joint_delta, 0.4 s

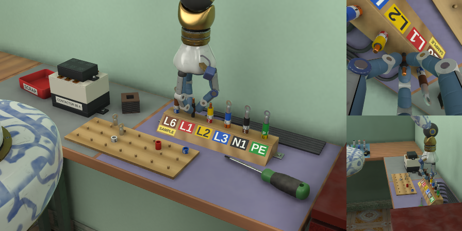R joints 12 53 13 89 -17 40 -106, 577 -26 777, -1 0 -100, -41 91 0, 7, tips 0 -12 146, 10 6 146, -10 6 145. Torso joints 519. Base. Camera -151 -544 1243, 69 54 -48, 62 -78 1

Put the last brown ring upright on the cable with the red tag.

R498515497501494479501493t500509496i488494493m512493493 B500500500
